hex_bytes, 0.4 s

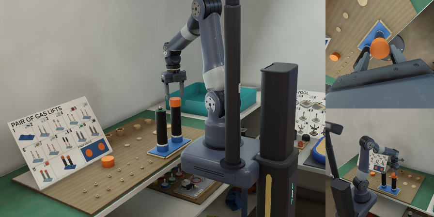R 28 509 1731, 0 100 0, 91 -1 41, 63. Base. Camera 1589, -2 31 95, 100 6 0

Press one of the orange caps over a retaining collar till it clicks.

7FE8018F98008008006E7800800800
